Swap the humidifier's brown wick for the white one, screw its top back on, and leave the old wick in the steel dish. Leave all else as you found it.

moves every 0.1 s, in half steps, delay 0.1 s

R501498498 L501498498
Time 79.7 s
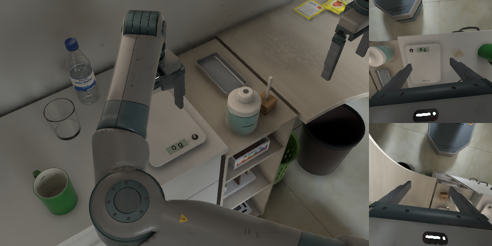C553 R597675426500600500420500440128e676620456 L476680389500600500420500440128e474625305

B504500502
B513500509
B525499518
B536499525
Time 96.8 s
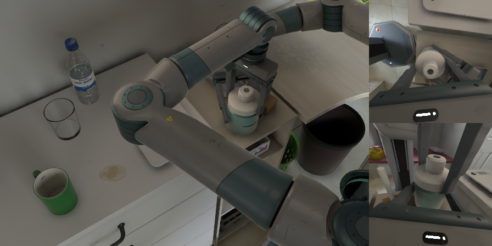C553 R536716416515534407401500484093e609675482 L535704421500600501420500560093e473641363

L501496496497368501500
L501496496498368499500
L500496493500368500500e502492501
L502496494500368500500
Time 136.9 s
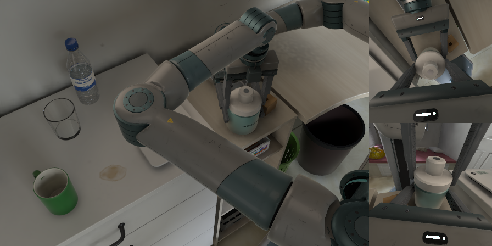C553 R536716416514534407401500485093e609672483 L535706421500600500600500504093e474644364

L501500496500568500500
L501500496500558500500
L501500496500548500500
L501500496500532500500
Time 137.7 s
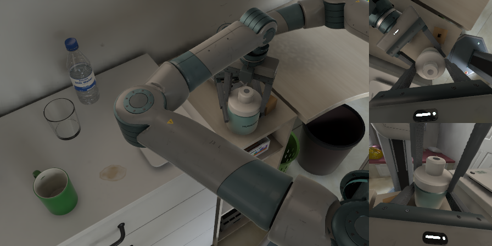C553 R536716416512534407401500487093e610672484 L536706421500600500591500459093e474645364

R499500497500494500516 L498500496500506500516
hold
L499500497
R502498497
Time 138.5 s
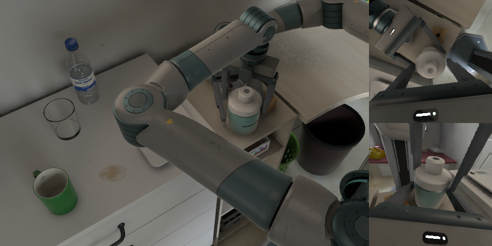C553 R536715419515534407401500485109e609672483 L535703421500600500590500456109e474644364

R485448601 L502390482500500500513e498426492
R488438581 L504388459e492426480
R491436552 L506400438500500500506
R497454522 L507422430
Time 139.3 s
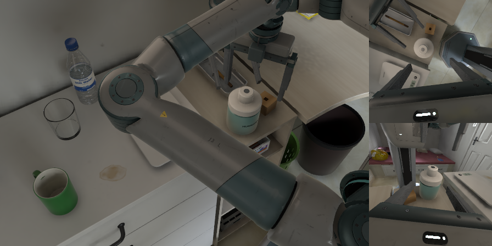C553 R533703437515534407401500484109e606664484 L537676408500600501590501456128e471625357

hold
hold
hold
hold
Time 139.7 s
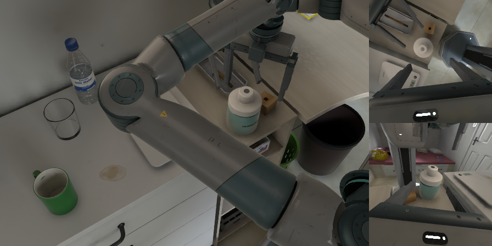C553 R533703437515534407401500484109e606664484 L537676408500600500590500456128e471625357

hold
hold
hold
hold
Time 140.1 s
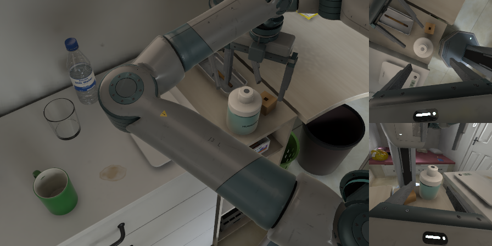C553 R533703437515534407401500484109e606664484 L537676408500600500590500456128e471625357

done
